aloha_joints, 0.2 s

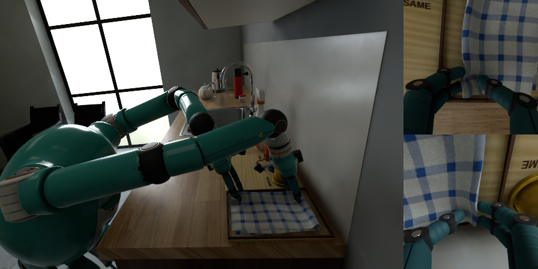R joints 125 27 -78 24 93 -80 -65, 757 -92 41, 30 8 -95, 0 100 8, 17, tips 0 -17 145, 12 16 146, -12 16 147. L joints 135 32 -90 79 -88 71 -10, 593 -88 42, 37 -12 -92, 1 -99 13, 16, tips 0 17 145, 12 -16 146, -12 -16 147. Torso joints 379. Base. Camera 570 -633 456, -11 92 -37, 99 7 -11
[2.355, 0.555, -1.571, 1.375, -1.539, 1.239, -0.177, 0.13, 0.000, 0.017, 0.145, 0.012, -0.016, 0.146, -0.012, -0.016, 0.147, 2.177, 0.476, -1.369, 0.423, 1.622, -1.389, -1.131, 0.13, 0.000, -0.017, 0.145, 0.012, 0.016, 0.146, -0.012, 0.016, 0.147, 0.379, 0.000, 0.000, 0.000]

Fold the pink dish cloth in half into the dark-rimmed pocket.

[2.375, 0.541, -1.586, 1.361, -1.532, 1.285, -0.195, 0.13, 0.000, 0.017, 0.146, 0.012, -0.016, 0.147, -0.012, -0.016, 0.147, 2.165, 0.523, -1.359, 0.482, 1.696, -1.352, -1.109, 0.13, 0.000, -0.018, 0.145, 0.012, 0.017, 0.146, -0.012, 0.016, 0.147, 0.378, 0.000, 0.000, 0.000]
